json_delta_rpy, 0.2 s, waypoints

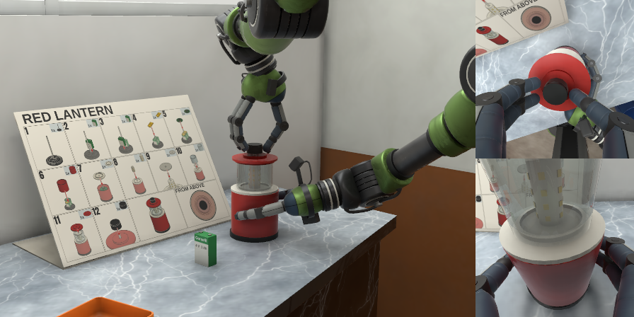R 570 -144 716, 93 19 -31, 20 -98 0, 89, tips 0 -53 146, 12 53 146, -12 53 146. L 575 -142 850, 6 15 -99, -37 -92 -16, 36, tips 0 27 145, 12 -26 147, -12 -26 146. Base. Camera -336 787 1095, 70 -68 -21, -69 -72 0

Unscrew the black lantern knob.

{"right": {"position": {"x": -0.1, "y": -0.9, "z": -0.3}, "rotation": {"roll": -0.2, "pitch": -0.3, "yaw": -0.2}, "grip": 0.59, "thumb": {"thumb_x": 0.0, "thumb_y": 35.0, "thumb_z": -4.0}, "index": {"index_x": 0.0, "index_y": -27.4, "index_z": -1.7}, "middle": {"middle_x": 0.0, "middle_y": -28.8, "middle_z": -1.7}}, "left": {"position": {"x": -0.5, "y": 0.0, "z": 0.5}, "rotation": {"roll": -1.9, "pitch": 1.1, "yaw": -58.3}, "grip": 0.28, "thumb": {"thumb_x": 0.0, "thumb_y": -0.4, "thumb_z": -0.1}, "index": {"index_x": 0.0, "index_y": 0.8, "index_z": -0.1}, "middle": {"middle_x": 0.0, "middle_y": -0.2, "middle_z": 0.0}}, "base": {"forward": 0.5, "left": -0.7, "turn_left": 0.0}}
